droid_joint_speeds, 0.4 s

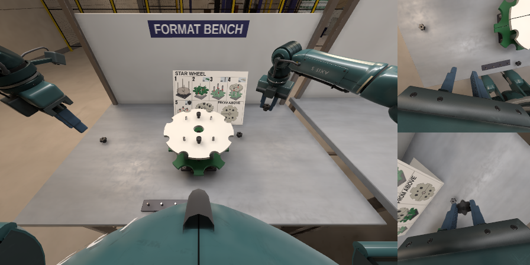R joints 97 40 -95 73 -96 88 72, 595 -294 222, 16 -13 -98, -63 -78 0, 28. L joints 128 77 -106 120 -75 96 18, 374 327 310, 13 -7 -99, -42 -91 0, 34. Torso joints 414. Base. Head 0 45. Camera 111 0 544, 71 0 -71, 0 -100 0

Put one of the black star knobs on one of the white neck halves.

[0.16, -0.45, 0.13, 0.08, 0.11, 0.26, 0.38, 1.00, 0.00, 0.00, 0.00, 0.00, 0.00, 0.00, 0.00, 0.69, 0.000, 0.000, 0.000, 0.000, 0.00, 0.00]
